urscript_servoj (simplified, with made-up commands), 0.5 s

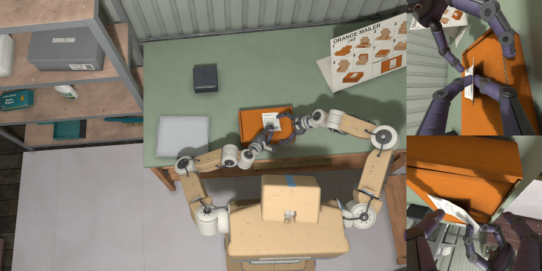R joints 113 27 -122 98 -22 19 -14, 458 -49 879, 10 65 -75, -99 -4 -16, 100, tips 0 -59 146, 0 58 146. L joints 60 24 -68 122 -39 -59 115, 453 -11 888, 69 -56 -46, -57 -2 -82, 0, tips 0 4 145, 0 -7 146. Torso joints 387. Base. Camera -140 165 2620, 32 8 -94, -3 -100 -9
right: servoj([1.9792, 0.4739, -2.1303, 1.7026, -0.3916, 0.3326, -0.2439])
right: rq_move(53)
right: set_thumb([0.000, -0.059, 0.146])
right: set_index([0.000, 0.058, 0.146])
left: servoj([1.0470, 0.4215, -1.1883, 2.1214, -0.6869, -1.0384, 2.0046])
left: rq_move(255)
left: set_thumb([0.000, 0.004, 0.145])
left: set_index([0.000, -0.007, 0.146])
set_torso([0.387])
set_base([0.000, 0.000, 0.0000])

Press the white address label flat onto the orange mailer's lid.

right: servoj([1.8981, 0.3968, -2.1224, 1.6331, -0.3703, 0.2913, -0.2536])
right: set_thumb([0.000, -0.058, 0.146])
left: servoj([1.0690, 0.3930, -1.1444, 2.0890, -0.8442, -0.9962, 2.1453])
left: set_thumb([0.000, 0.005, 0.145])
left: set_index([0.000, -0.008, 0.146])
set_base([0.000, 0.000, -0.0002])
